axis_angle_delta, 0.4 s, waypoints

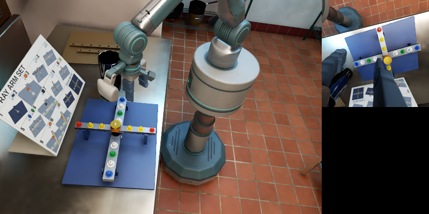R 400 446 1125, 0 0 -100, 43 90 0, 70. Base. Camera 262 1022 1777, 3 -65 -76, -98 -15 10

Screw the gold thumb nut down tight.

done
